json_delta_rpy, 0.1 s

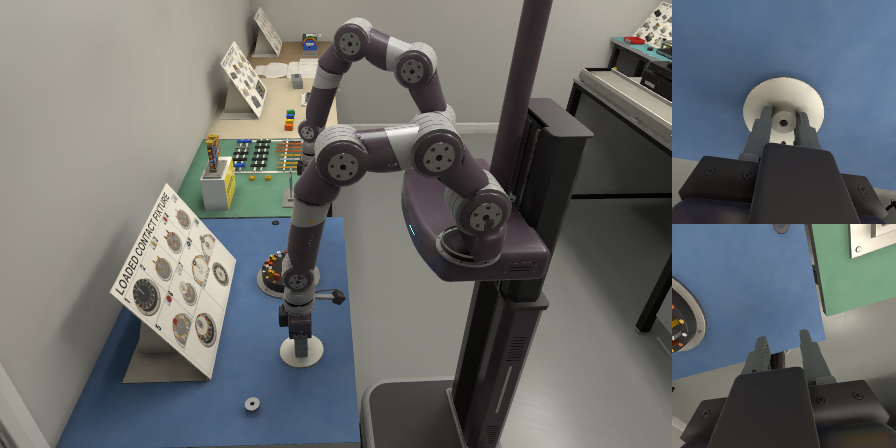R 375 -302 122, 0 0 -100, -15 -99 0, 39. L 414 197 20, 1 0 -100, 2 -100 0, 31. Base. Camera 374 963 877, -4 -83 -56, -100 5 0

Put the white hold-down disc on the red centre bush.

{"right": {"position": {"x": 0.0, "y": 0.4, "z": 0.1}}, "left": {"position": {"x": 0.8, "y": -6.8, "z": 6.9}, "grip": 0.00}}
